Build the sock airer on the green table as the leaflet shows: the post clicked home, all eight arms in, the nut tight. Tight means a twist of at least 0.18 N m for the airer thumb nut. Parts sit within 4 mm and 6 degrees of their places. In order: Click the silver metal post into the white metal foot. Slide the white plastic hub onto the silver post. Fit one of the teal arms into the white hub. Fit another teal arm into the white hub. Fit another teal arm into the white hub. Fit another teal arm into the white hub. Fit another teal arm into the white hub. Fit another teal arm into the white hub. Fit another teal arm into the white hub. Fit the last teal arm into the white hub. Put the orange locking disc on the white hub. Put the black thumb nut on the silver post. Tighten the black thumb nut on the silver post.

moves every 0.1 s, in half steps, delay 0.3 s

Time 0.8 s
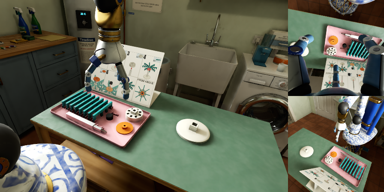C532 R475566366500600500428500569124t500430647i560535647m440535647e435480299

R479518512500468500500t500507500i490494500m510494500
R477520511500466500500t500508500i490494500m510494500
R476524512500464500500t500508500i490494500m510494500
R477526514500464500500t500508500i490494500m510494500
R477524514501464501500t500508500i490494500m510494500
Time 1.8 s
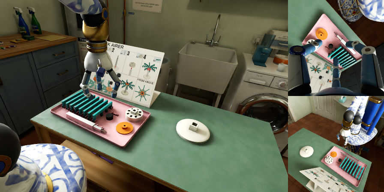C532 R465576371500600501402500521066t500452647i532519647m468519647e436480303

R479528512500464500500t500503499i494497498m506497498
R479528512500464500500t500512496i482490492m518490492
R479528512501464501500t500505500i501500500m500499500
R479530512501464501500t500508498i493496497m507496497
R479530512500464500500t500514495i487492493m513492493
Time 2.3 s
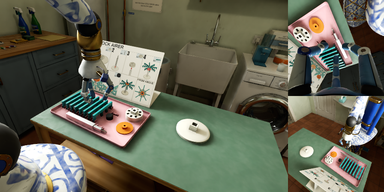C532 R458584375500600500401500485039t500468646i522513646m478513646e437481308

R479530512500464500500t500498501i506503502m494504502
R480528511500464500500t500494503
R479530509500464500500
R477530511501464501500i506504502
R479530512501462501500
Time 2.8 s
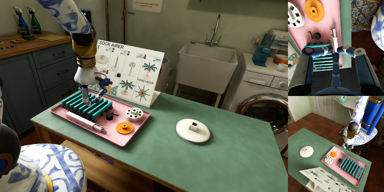C532 R453592378500600500411500454019t500479644i514508643m487508643e439482313

R479528512500462500500
R480530511500466500500
R480530511500468500500
R481530510500468500500
R481530510503468500500
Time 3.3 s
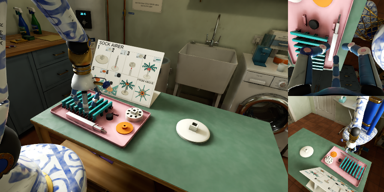C532 R447600381500600499432500427037t500473646i523513646m477513646e441484320

R486528508503476500500
R493524504500488500500
R497520503500494500500
R497520500
R499516499
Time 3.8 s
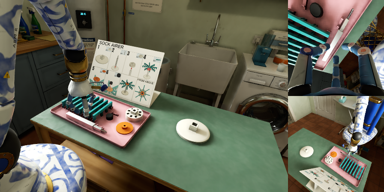C532 R443608384500600500452500412037t500473646i523513646m477513646e444487326

hold
R500500500500500500500
hold
hold
hold
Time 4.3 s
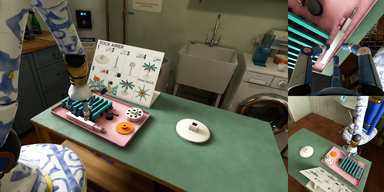C532 R442612384500600500454500411037t500473646i523513646m477513646e445489330

hold
R503510497
R504522496
R503524497
R501520499
R501518499
R501518499
R500518500
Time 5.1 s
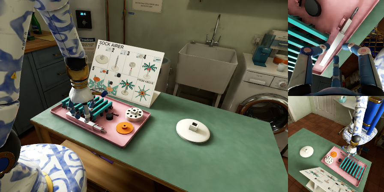C532 R443615383500600500454500411037t500473646i523513646m477513646e445490332

R500518500
R500518500
R499518499t500502500i498499500m501499500
R499512499t500505500i496498500m503498500
hold
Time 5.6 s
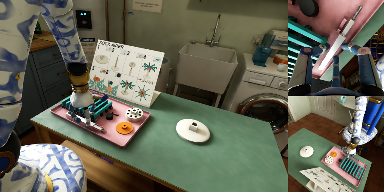C532 R443620383500600500454500411037t500473646i523513646m477513646e446492335

R501502499t500505500i496498500m503498500
Rt500499500i496497500m503498500
R499502499t500499500i496497500m499500500
R499502499i496497500
Ri495497500
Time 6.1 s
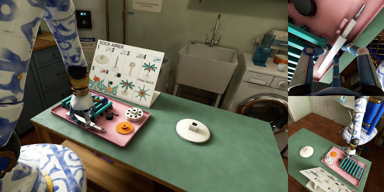C532 R443623383500600500454500411030t500478647i520512646m480512646e447493337

Ri495497500
Ri495496500
Ri494495499
Ri494495499
Ri493495499
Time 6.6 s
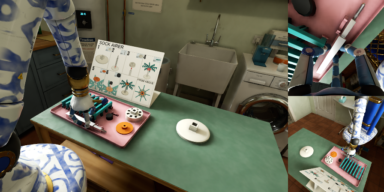C532 R443623383500600500454500411027t500476647i515510647m480511646e447493338

Ri493494499
Ri493494498
Rt500505498i494494495m504499499
R500496500t500517493i481486485m518491492
R500478500t500527486i470480472m529484481
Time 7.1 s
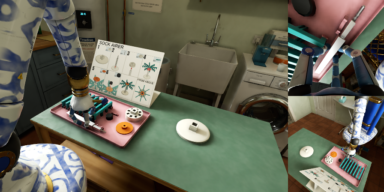C532 R443623383500600500454500411025t500475647i510508649m479511646e447493338

R503454500t500531483i468477468m529484478
R508430500499500499500t500530483i474477473m523486482
R520418500496500493500t500530483
R554424501489500480500i476476474m524486481
R586438503482502470500
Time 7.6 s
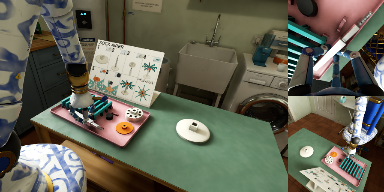C532 R443618383500600500454500411012t500477646i500508644m490507642e446491334

R609446504477502461500e490504515
R617448504475502457500
R616448502477502456500
R617448504477504456500i477475474
R617448504477502456500
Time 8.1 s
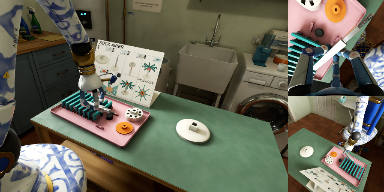C532 R460600383519598489453499412012t500478646i500508644m490507642e443487328

R617450504476502454500
R622452503476502454500
R622458503474502456500i478474474
R624472503474502456500
R627486503474500456500
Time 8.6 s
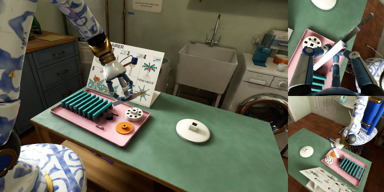C532 R491586383553579469450500413012t500478646i500508644m490507642e445492336

R630498503474500456500
R633502503474500456500i479473474
R633506503474500456500
R629508501475500457500
R624510500475500460500
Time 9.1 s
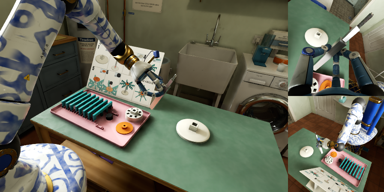C532 R524579383576546453448499415012t500478646i500508644m490507642e451504351

R609514501477498464500t499530483i480472475
R571526502485496476500
R532534502492496489500
R508524500
hold
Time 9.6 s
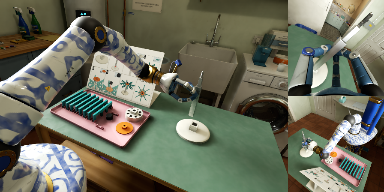C532 R556579384584507445445500416012t500478646i500508644m490506642e462530365

hold
hold
Rt499530482i481471475
hold
hold
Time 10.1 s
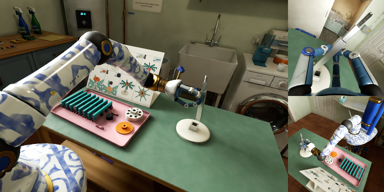C532 R561584384585500447447500415012t500478646i500508644m490506642e465537367

hold
Rt499530482i482471476
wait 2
R500500500497500503500t499530482
R500502500493500507500t499531482
R499502499490500513500t499531482i483470477
R499502499488500517500t499531482
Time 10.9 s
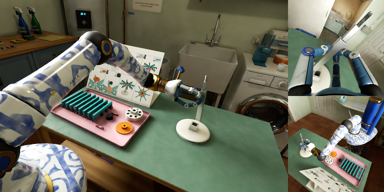C532 R561584384585500447447500415012t500478646i500507644m490506642e465537367

R499502499488500514500t499531482
R501502499493500510500t499531482m522486482
R501502499496500504500t499531482
Rt499531482i483470477
R497504500t499530482i480474476
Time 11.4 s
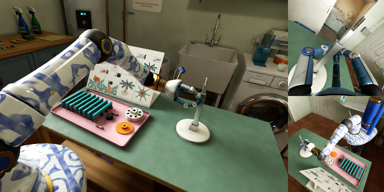C532 R560584384584505447448487416011t500478646i501507645m491507642e465535366

Rt499531482m515485486
Rt499531482
Rt499531482i478475475
Rt499531482
Rt499531482
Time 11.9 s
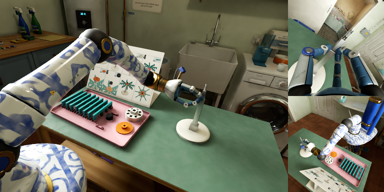C532 R560584384584505447448485416008t500478646i504504646m497508638e465535366

Rt499531482
Rt499531482
Rt499531482
Rt499531482
Rt499524488i479483482m512489491
Rt500509496i494493495m504496497
Rt500499500i501500500m500500499
Rt500499500m499500500
Rt500499500i501500499m498500500
Rt500499499i501500499m498500500
Rt500495499i506503499m493503502
Rt500491500i516508500m486505505
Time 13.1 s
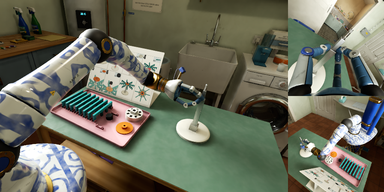C532 R560584384584505447448484416013t500475647i506505647m496509639e465535366

Rt500491501i521510500m485504506
Rt500497501i514507501m487503505
Rt500502500i506503500m492502503
Rt500505500
Rt500505500m497501501
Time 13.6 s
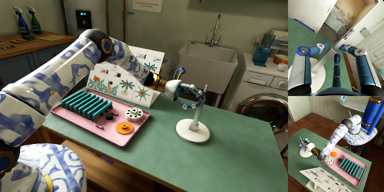C532 R560585384584505447448484416035t500466646i519511646m484513643e465535366

Rt500503500
R500502500
R501508499503500497500
R503514497507502493500
R506522494510502487500
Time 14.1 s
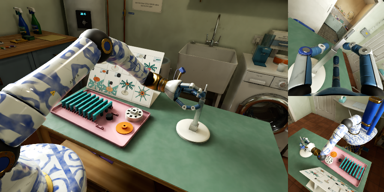C532 R560585384584505447448484416042t500471647i525514646m476515646e465535366

R506528494513502485500
R504532496510500487500
R503532497507500490500
R501530499
R501528499
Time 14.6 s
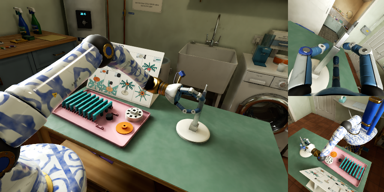C532 R561589383584502446446494416042t500471647i525514646m475515647e466540367

R500516500
R500506500
hold
Rt500505500i497498501m504497500
hold
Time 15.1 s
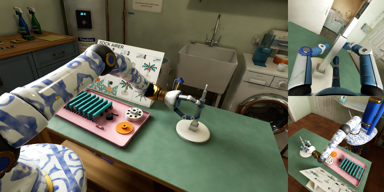C532 R562596382584500446446499416042t500471647i525514646m475515647e467546368

Rt500505500i496498500m504497500
Rt500505500i495497500m504498500
Rt500505500i495497500m504498500
Rt500501500i495497500m504498500
Ri494496499m504497500
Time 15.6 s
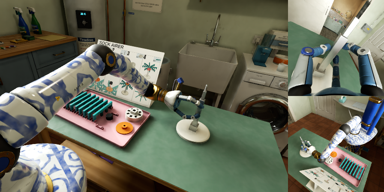C532 R562596382584500446446499416034t500476647i522513647m479512647e467546368

Rt500500499i494496499m500499500
Ri494496499
Ri495496499
Ri495496500
Ri494496500
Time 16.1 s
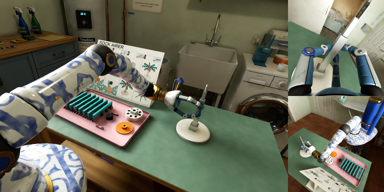C532 R562596382584500446446499416026t500476647i517510647m483510647e467546368

Ri494496499
Rt500501500i493495499
Ri492494498
hold
Rt500508497i490492493m509496496
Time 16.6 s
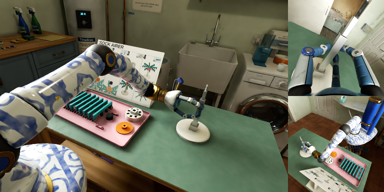C532 R562596382584500446446499416024t500475647i512509649m482510647e467546368

Rt500520491i478485482m522488487
Rt500530484i468479470m531482477
Rt500531482i470478469m526483478
Ri472478471m523484481
Rm524484479
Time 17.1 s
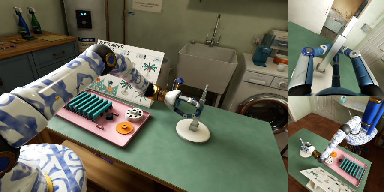C532 R562596382584500446446499416014t500476647i504507646m489507644e467546368

hold
Ri473477471m524483479
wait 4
R501506499
R501512499
R501518499
R500522500i473476471
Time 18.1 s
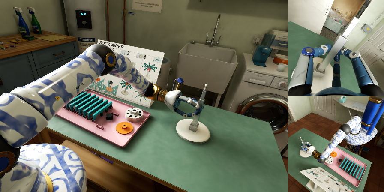C532 R562596382584500446446499416011t500478646i503507645m492507642e467546368

R500526500t500529484i471478470
R500530500
R500530500
hold
hold
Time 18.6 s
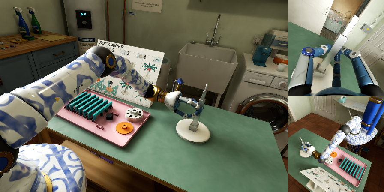C532 R562597382584499446446500416011t500477646i504507645m494507642e467548369

hold
R500514500
R500506500
R500496500
R500490500
R500490500
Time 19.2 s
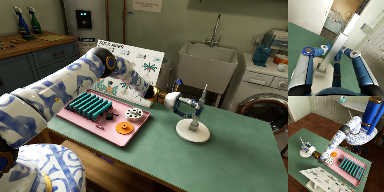C532 R562597382584499446446501416010t500477646i505506646m496507641e467548369

hold
hold
hold
hold
R499482499
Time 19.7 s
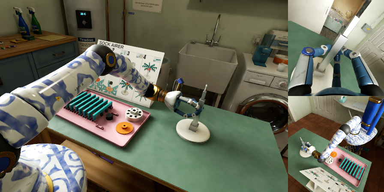C532 R562597382584501446446498416011t500477646i503507645m494507642e467546368

R495474491501502499500
R486474474501508499500
R476484454501512499500
R467484437501516499500
R462486426500520497500
R459488420500524497500
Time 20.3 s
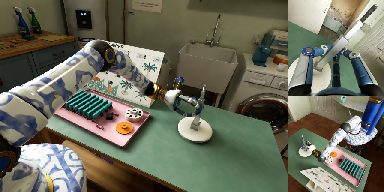C532 R560594379582501443443498418011t500477646i501507645m491506642e466543368

R458494421501524499500
R459494423501522499500
R461494424501522499500
R465494434501520499500
R471494447500516497500
